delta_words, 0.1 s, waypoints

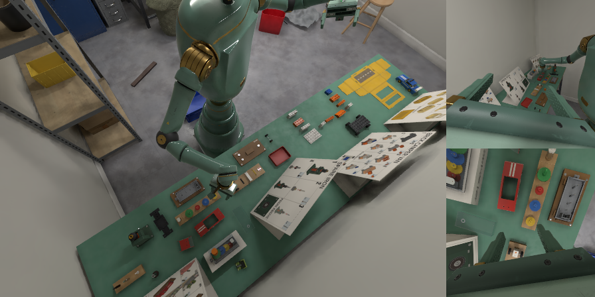R 4 957 155, -13 97 -22, -89 -1 46, 66. L 497 572 806, -33 7 -94, -88 34 33, 110. Base. Camera 1092, 2 93 38, 100 -2 0

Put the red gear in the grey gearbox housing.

R left 41 up 9 near 23 tipnear 3 cw 10 tipleft 2 L away 1 tipaway 0 B500501500
